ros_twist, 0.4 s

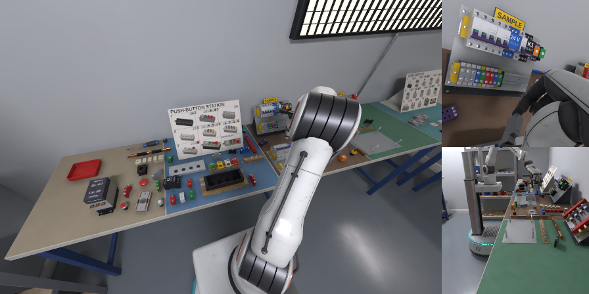R 574 -479 983, 0 -1 -100, 78 -63 0, 31, tips 21 32 176, 21 104 178, 9 64 89, -15 61 79, -31 60 72. Base. Head -19 45. Camera 18 128 1588, 67 -23 -71, -32 -95 0

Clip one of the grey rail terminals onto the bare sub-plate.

twist: {linear: {x: -0.029, y: -0.002, z: 0.000}, angular: {x: -0.01, y: 0.02, z: 0.77}}
gripper: {position: 0.016}
thumb: {thumb_x: 0.000, thumb_y: 0.000, thumb_z: 0.000}
index: {index_x: 0.000, index_y: 0.000, index_z: 0.000}
middle: {middle_x: 0.000, middle_y: 0.000, middle_z: 0.000}
ring: {ring_x: 0.000, ring_y: 0.000, ring_z: 0.000}
little: {little_x: 0.000, little_y: 0.000, little_z: 0.000}
cmd_vel: {linear: {x: 0.000, y: 0.000}, angular: {z: 0.000}}
head: {pan: 0.00, tilt: 0.00}
